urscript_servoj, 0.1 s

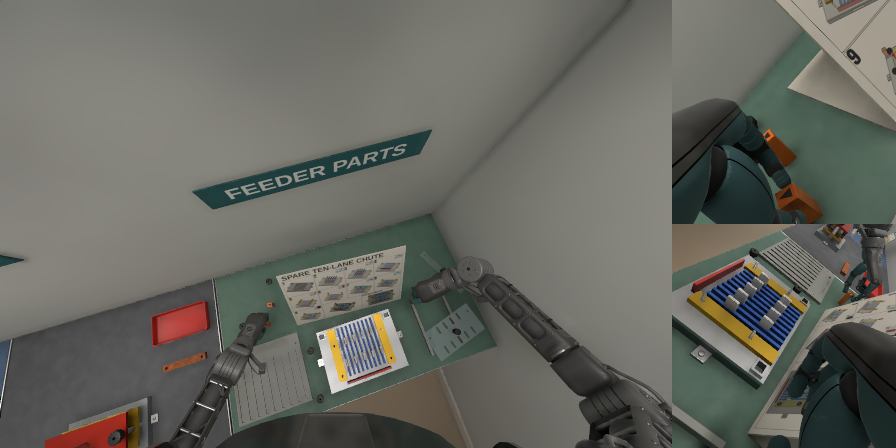R joints -5 52 -32 92 85 -68 -106, 280 -300 137, 0 0 -100, -38 92 0, 21, tips 17 21 106, 17 72 107, 6 44 74, -10 41 66. L joints -47 18 -8 99 -3 -13 15, 182 263 49, 0 0 -100, -99 15 0, 11, tips 15 -29 124, 15 -66 125, 7 -43 75, -10 -41 66. Torso joints 733. Base. Head 0 69. Camera 216 0 992, 36 0 -93, 0 -100 0
servoj([-0.0836, 0.9033, -0.5540, 1.6139, 1.4766, -1.1847, -1.8494]) # right
rq_move(198) # right
set_thumb([0.017, 0.021, 0.106]) # right
set_index([0.017, 0.072, 0.107]) # right
set_middle([0.006, 0.044, 0.074]) # right
set_ring([-0.010, 0.041, 0.066]) # right
servoj([-0.8143, 0.3182, -0.1360, 1.7251, -0.0605, -0.2351, 0.2648]) # left
rq_move(227) # left
set_thumb([0.015, -0.029, 0.124]) # left
set_index([0.015, -0.066, 0.125]) # left
set_middle([0.007, -0.043, 0.075]) # left
set_ring([-0.010, -0.041, 0.066]) # left
set_torso([0.733])
set_base([0.000, 0.000, 0.0000])
set_head([0.0004, 1.2005])

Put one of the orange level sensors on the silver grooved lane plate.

set_ring([-0.010, 0.041, 0.065]) # right
rq_move(239) # left
set_thumb([0.015, -0.032, 0.124]) # left
set_index([0.015, -0.062, 0.125]) # left
set_middle([0.006, -0.043, 0.075]) # left
set_ring([-0.010, -0.041, 0.067]) # left
set_base([0.000, 0.000, -0.0001])
set_head([0.0016, 1.1975])
